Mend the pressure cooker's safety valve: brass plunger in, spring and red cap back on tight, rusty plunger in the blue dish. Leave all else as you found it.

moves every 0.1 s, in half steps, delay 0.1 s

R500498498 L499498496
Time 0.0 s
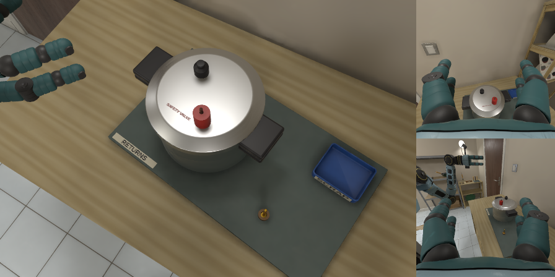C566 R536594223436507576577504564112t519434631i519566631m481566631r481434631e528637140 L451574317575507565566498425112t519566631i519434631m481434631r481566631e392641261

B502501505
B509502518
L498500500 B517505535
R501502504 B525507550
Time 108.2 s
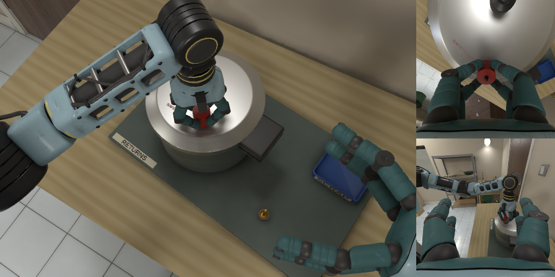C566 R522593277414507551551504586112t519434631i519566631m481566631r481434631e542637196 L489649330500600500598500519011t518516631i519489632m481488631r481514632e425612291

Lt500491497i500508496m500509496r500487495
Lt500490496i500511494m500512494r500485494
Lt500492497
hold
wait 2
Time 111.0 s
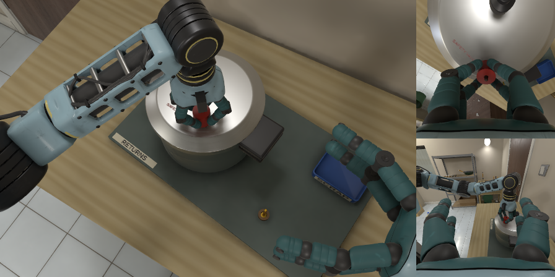C566 R522593277414507551551504586112t519434631i519566631m481566631r481434631e542637195 L489649330500600500598500519006t519509633i519488631m481490633r481515631e425612291

Lt499486493i500517492m500517490r500484493
Lt499485493i500517492m500519490r500483493
Lt499488494i500514494m500516492r500487495
Lt499490495i500511495m500512494r500490496
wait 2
Lm500513494
Lt499491496i500510495r500490496
Lt499495497i500506497m500508496r500494497
Lt499504499i500498500m500498499r500501500
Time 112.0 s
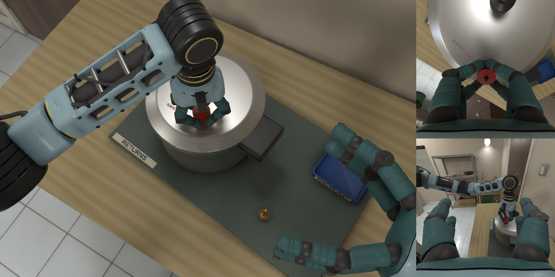C566 R522593277414507551551504586112t519434631i519566631m481566631r481434631e542637195 L489650330500600500598500519001t520507631i519490630m481491631r481512630e425612291

Lt499510500i500492501m500492500r500505501
Lt499510500i500492501m500491500r500506501
Lt499509500i500492501m500491500
Lt499505500i500497500m500496500
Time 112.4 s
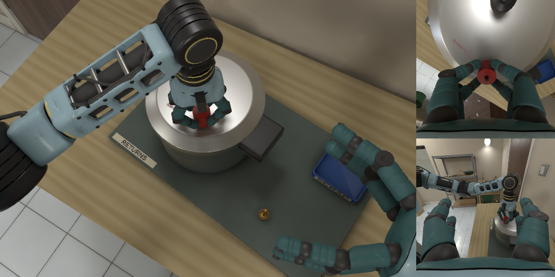C566 R522593277414507551551504586112t519434631i519566631m481566631r481434631e542637196 L489649330500600500598500519019t519518631i519483631m481483631r481517631e425612291

Lt499501500m500499500r500501500
Lt500499500
Lt500498500
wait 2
Lt500496500i500505500m500504500r500495500
Lt500496500
Lt500496500m500504500
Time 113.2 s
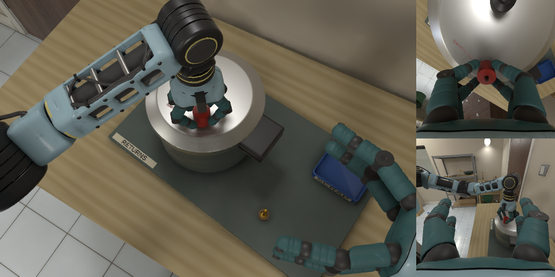C566 R522593277414507551551504586112t519434631i519566631m481566631r481434631e542637196 L489650330500600500598500519014t519516631i519485631m481484631r481515631e425612291

Lt500501500i500505500m500504500r500495500
Li500505500m500504500r500499500
Li500505500m500504500r500501500
Li500499500m500505500
Lt500497499i500504498m500503499r500495498
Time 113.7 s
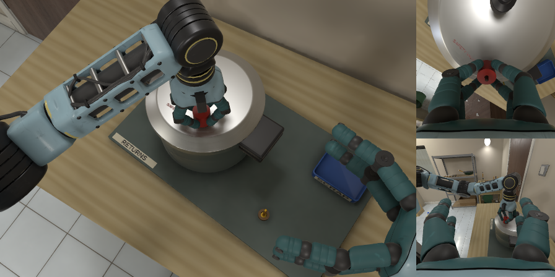C566 R522593277414507551551504586112t519434631i519566631m481566631r481434631e542637196 L489649330500600500598500519012t519517631i519489631m481489631r481515631e425612291

Lt500493497i500511495m500509496r500487495
Lt500491497i500513494m500511494r500485494
Lm500510495r500487495
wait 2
Li500512495m500509496r500488495
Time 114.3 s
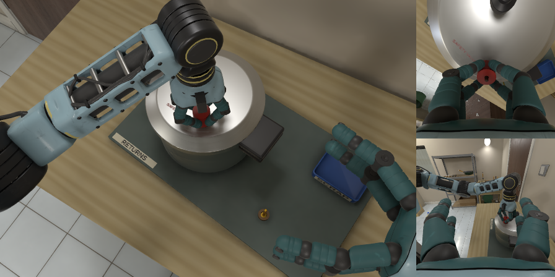C566 R522593277414507551551504586112t519434631i519566631m481566631r481434631e542637196 L489650330500600500598500519005t519512629i519491630m481491630r481511630e425612291

hold
Lt500498499i500507497m500505497r500492497
Lt500502500i500498499m500497500r500500499
Lt500505502i500491501m500492502r500506501
Lt499506502i500491501m500491502r500506501
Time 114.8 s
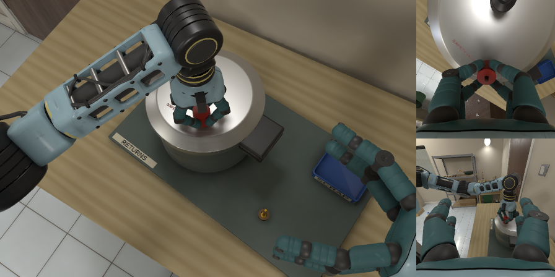C566 R522593277414507551551504586112t519434631i519566631m481566631r481434631e542637196 L489650330500600500598500519009t519514630i519489630m481488630r481513630e425612291

Li500491501m500492501r500506501
Li500496500m500496500
Li500499500m500499500r500501500
Lt500499500
Li500501500
hold
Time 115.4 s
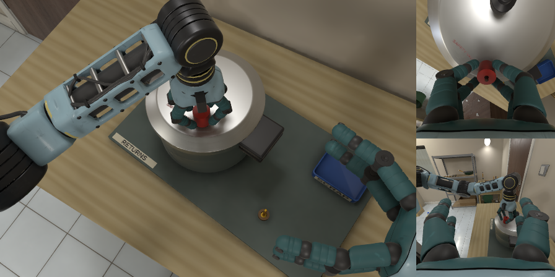C566 R522593277414507551551504586112t519434631i519566631m481566631r481434631e542637196 L489649330500600500598500519019t518518631i519482631m481482631r481518631e425612291

hold
Lt500494500i500505500m500505500r500495500
hold
Lt500496500i500505500m500505500r500495500
Lt500501499i500505500m500505500r500494500
Li500505500m500506500r500499500
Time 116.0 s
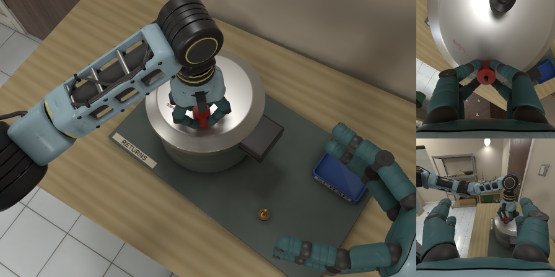C566 R522594277414507551551504586112t519434631i519566631m481566631r481434631e542637196 L489650330500600500598500519011t518514632i519487631m481486631r481514631e425612291

Li500505500
Li500499500m500506499
Li500499500m500507499
Lt500496499i500507497m500507497r500491497
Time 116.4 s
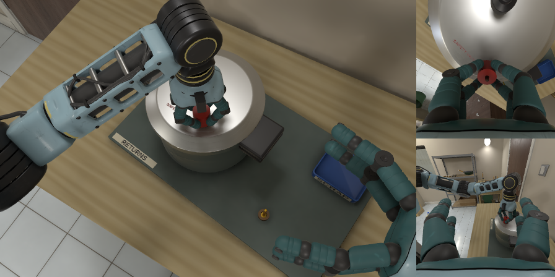C566 R522593277414507551551504586112t519434631i519566631m481566631r481434631e542637196 L489650329500600500598500519009t518515631i519490631m481491632r481513631e425612291

Lt500492497i500513494m500512494r500486494
Lt500491497i500514494m500513493r500485494
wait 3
Lt500495498
Lt500497499i500507497m500506497r500492497
Lt500502500i500498499m500497499r500500499
Lt500505501i500492501m500491500r500506500
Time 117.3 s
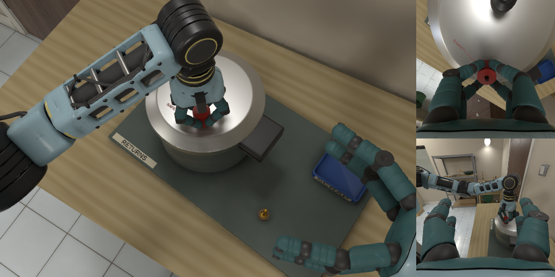C566 R522593277414507551551504586112t519434631i519566631m481566631r481434631e542637196 L489650329500600500598500519006t519513630i519491630m481492631r481512631e425612291

Lt500505501i500491501m500490500r500506500
Lt499505501i500491501m500491501r500506501
Lt500502500i500496500m500495500r500503500
Li500499500m500499500r500501500
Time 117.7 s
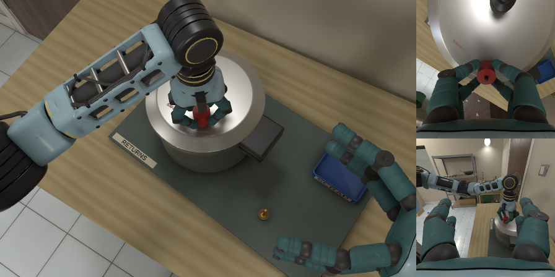C566 R522593277414507551551504586112t519434631i519566631m481566631r481434631e542637196 L489649330500600500598500519020t519518631i519482631m481482631r481518631e425612291

Lt500499500
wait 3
Lt500495500i500505500m500505500r500495500
hold
Lt500495500i500505500r500495500
Lt500494500i500505500m500505500r500495500
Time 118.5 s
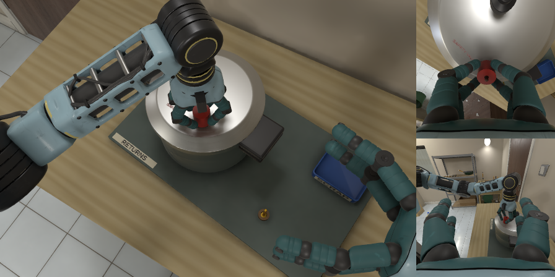C566 R522593277414507551551504586112t519434631i519566631m481566631r481434631e542637196 L489650330500600500598500519013t519514631i519485631m481485631r481515631e425612291

Lt500494500i500505500m500505500r500499500
Lt500494499i500505500m500505500r500501500
Lt500493499i500500499m500505500
Lt500493499m500506500
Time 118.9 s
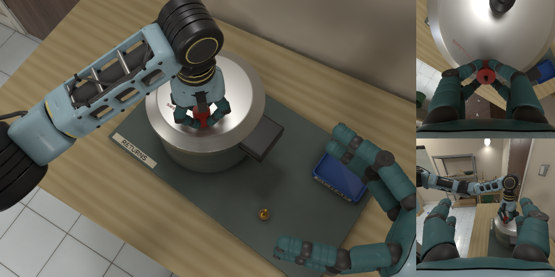C566 R522593277414507551551504586112t519434631i519566631m481566631r481434631e542637195 L489649330500600500598500519006t519511632i519489632m481488632r481515632e425612291

Lm500507500
Lt499495498i500505499m500505498r500495499
Lt499491495i500512496m500511494r500489496
Lt499487493i500518492m500517490r500483492
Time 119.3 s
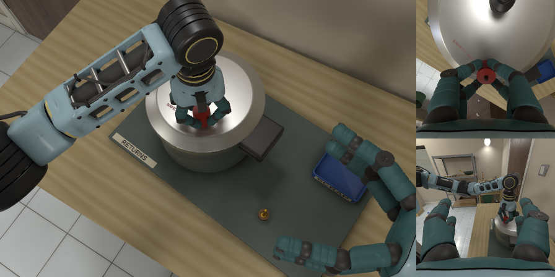C566 R522593277414507551551504586112t519434631i519566631m481566631r481434631e542637196 L489649330500600500598500519004t520509633i519489631m481490632r481514631e425612291

Lt499486493i500518492m500519490r500482492
Lt499490495i500512495m500513494r500489495
Lt499491496m500512494
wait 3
Li500511495
Lt499495497i500507497m500507496r500493497
Lt499504499i500498499m500498499r500500499
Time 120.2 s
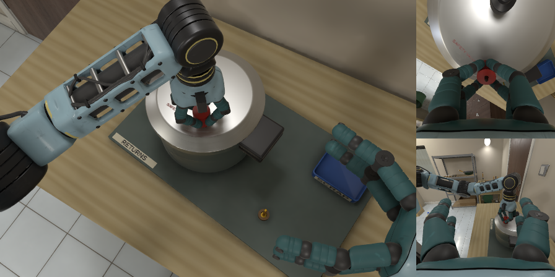C566 R522593277414507551551504586112t519434631i519566631m481566631r481434631e542637196 L489650330500600500598500519001t520508631i519491630m481491631r481512630e425612291

Lt499509500i500492501m500491500r500505501
Lt499509500i500491501m500491500r500506501
Lt499508501i500491501m500491501r500506501
Lt499505500i500496500m500496500
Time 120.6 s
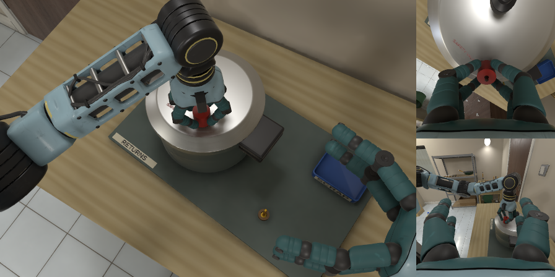C566 R522593277414507551551504586112t519434631i519566631m481566631r481434631e542637196 L489649330500600500598500519019t519518631i519483631m481483631r481517631e425612291

Lt500501500i500499500m500499500r500501500
Lt500499500i500501500
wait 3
Lt500495500i500505500m500505500r500495500
hold
Lt500495500i500505500m500505500r500495500
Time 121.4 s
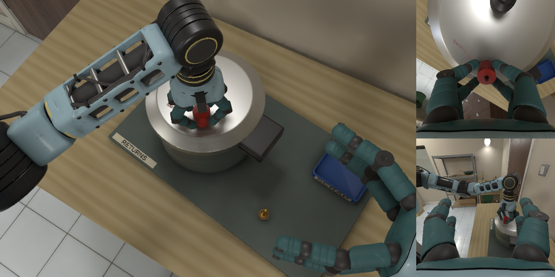C566 R522593277414507551551504586112t519434631i519566631m481566631r481434631e542637196 L489649330500600500598500519016t519516631i519484631m481484631r481517631e425612291

Lt500499500i500505500m500505500r500495500
Li500505500m500505500r500494500
Lt500501500i500505500m500501500r500500499
Lt500495498i500505498m500504498r500495497
Lt500490496i500511495m500510495r500488494
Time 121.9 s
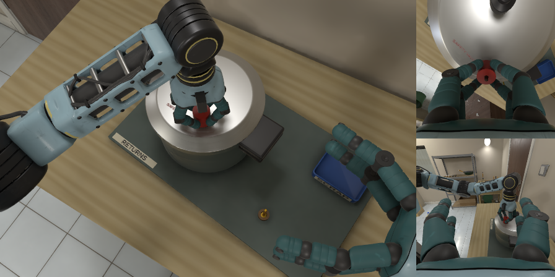C566 R522593277414507551551504586112t519434631i519566631m481566631r481434631e542637196 L489649330500600500598500519010t519515632i519489632m481488631r481514632e425612291

Lt500488495i500515492m500515493r500483493
Lt500492497i500511494m500511495r500487495
Li500510495
Lm500509496
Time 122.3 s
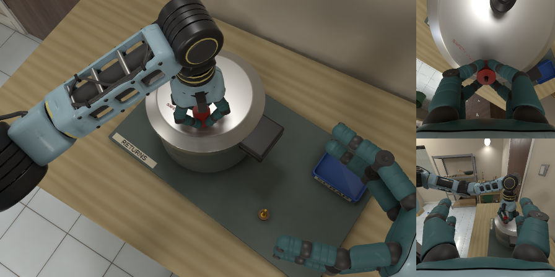C566 R522593277414507551551504586112t519434631i519566631m481566631r481434631e542637196 L489650330500600500598500519003t519510630i519491630m481491630r481511631e425612291

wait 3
Li500511495m500510496r500487495
Lt499497499i500506497m500506498r500492497
Lt499503500i500498499m500498500r500500499
Lt499507501i500492501m500492501r500506500
Lt499507501i500492501m500491501r500506500
Lt500507501i500492501m500492501r500506501
Li500496501m500496501
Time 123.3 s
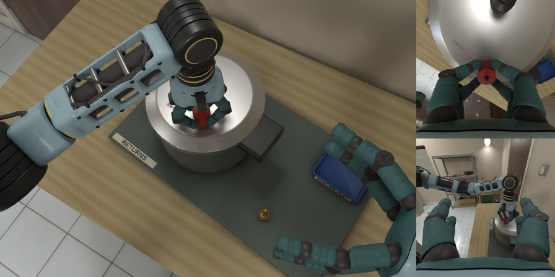C566 R522593277414507551551504586112t519434631i519566631m481566631r481434631e542637196 L489649330500600500598500519018t518518631i519483631m481483631r481517631e425612291

Lt500501500i500499500m500499500r500501500
Lt500499500
Lm500501500
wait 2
Lt500495500i500505500m500505500r500496500
Lm500506500
Lt500495500i500505500r500496500
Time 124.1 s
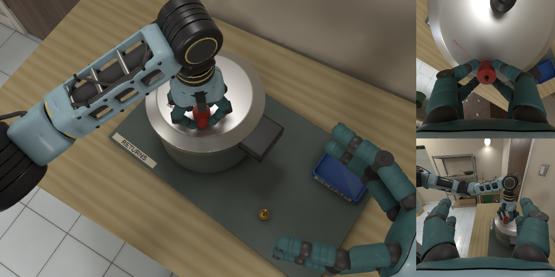C566 R522593277414507551551504586112t519434631i519566631m481566631r481434631e542637196 L489649330500600500598500519016t519516631i519484631m481484631r481516631e425612291

Lt500501500i500505500m500506500r500495500
Lt500501500i500505500m500506500
Li500505500m500501500r500501500
Lt500496499i500504498m500505498r500496498
Lt500492497i500510495m500511494r500489495
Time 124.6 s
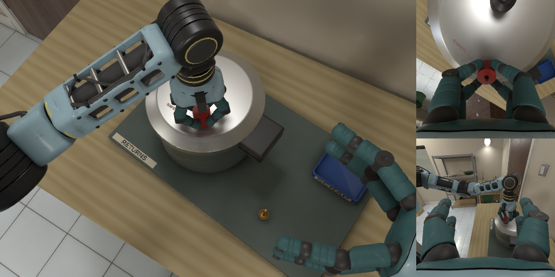C566 R522593277414507551551504586112t519434631i519566631m481566631r481434631e542637196 L489649330500600500598500519009t519515631i519490632m481489632r481514631e425612291

Lt500490497i500512494m500513494r500486495
Lt500492497
Li500510495
hold
Lr500489495
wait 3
Lt499495498
Lt499498499i500506497m500506497r500493497
Lt499503500i500497499m500497499r500501499
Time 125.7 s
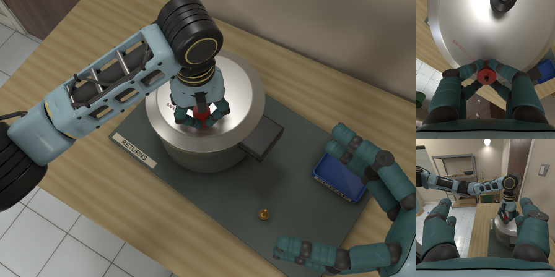C566 R522593277414507551551504586112t519434631i519566631m481566631r481434631e542637196 L489650330500600500598500519005t519512630i519491630m481491630r481512631e425612291

Lt500506501i500492501m500491501r500506501
Lt500506501i500491501m500491501r500506501
Lt500506501i500492501m500492501r500506501
Lt500503500i500497500m500496500r500503500
Lt500501500m500499500r500501500
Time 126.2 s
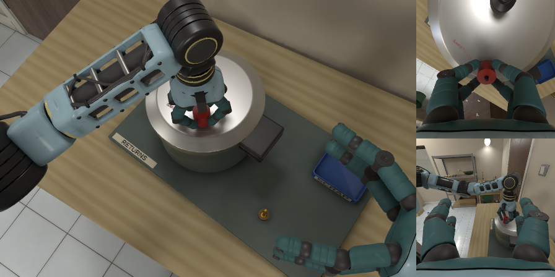C566 R522593277414507551551504586112t519434631i519566631m481566631r481434631e542637196 L489649330500600500598500519021t519518631i519482631m481482631r481518631e425612291

Lt500499500
hold
Lt500495500i500504500m500505500r500495500
hold
Lt500495500i500504500m500505500r500495500
Lt500495500i500504500m500505500r500495500
